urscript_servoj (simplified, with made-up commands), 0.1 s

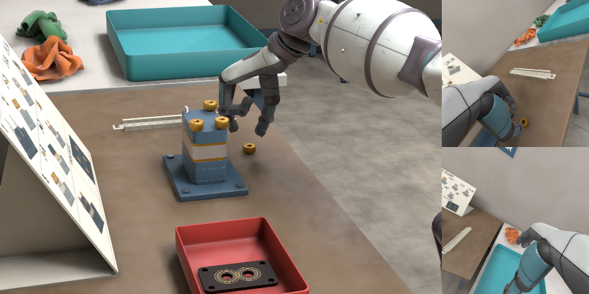R joints 29 106 -4 127 85 -58 42, 545 -429 444, 0 0 -100, 100 0 0, 119, tips 21 -14 152, 30 130 154, 6 130 155. L joints 61 44 -68 116 32 -64 43, 613 63 60, 0 0 -100, -89 45 0, 18, tips 21 -32 153, 23 -85 155, 8 -54 92. Torso joints 524. Camera 837 1342 585, -12 -91 -40, -99 13 1
right: servoj([0.5119, 1.8502, -0.0644, 2.2176, 1.4756, -1.0190, 0.7270])
right: rq_move(0)
right: set_thumb([0.021, -0.014, 0.152])
right: set_index([0.030, 0.130, 0.154])
right: set_middle([0.006, 0.130, 0.155])
left: servoj([1.0581, 0.7690, -1.1871, 2.0285, 0.5565, -1.1257, 0.7582])
left: rq_move(217)
left: set_thumb([0.021, -0.032, 0.153])
left: set_index([0.023, -0.085, 0.155])
left: set_middle([0.008, -0.054, 0.092])
set_torso([0.524])

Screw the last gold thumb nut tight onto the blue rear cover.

right: servoj([0.5107, 1.8503, -0.0631, 2.2175, 1.4757, -1.0190, 0.7272])
left: servoj([1.0494, 0.7675, -1.1897, 2.0203, 0.5473, -1.1154, 0.7566])
left: set_thumb([0.021, -0.031, 0.153])
left: set_middle([0.008, -0.054, 0.093])
